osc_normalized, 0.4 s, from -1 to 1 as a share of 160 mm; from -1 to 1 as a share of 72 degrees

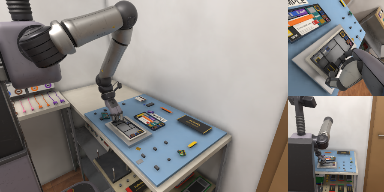R 307 -109 48, 3 24 -97, 0 -97 -24, 12, tips 14 22 91, 14 55 92, 6 38 53, -8 35 48. Base. Camera -28 -756 486, 56 72 -40, 78 -62 -2

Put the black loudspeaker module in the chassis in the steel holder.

[0.000, -0.001, -0.003, 0.000, 0.000, 0.000, 1.00, 0.000, 0.000, 0.000, 0.000, 0.000, 0.000, 0.000, 0.000, 0.000, 0.000, 0.006, -0.005, 0.000, 0.000, 0.000]
